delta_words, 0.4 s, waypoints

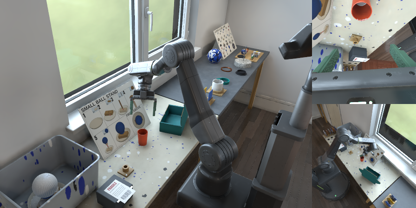R -53 766 1149, -5 82 -57, 100 0 -9, 110. Base. Camera 976, 1 52 85, 100 -2 0

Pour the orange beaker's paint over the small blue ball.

R up 18 tipaway 0 B500500500
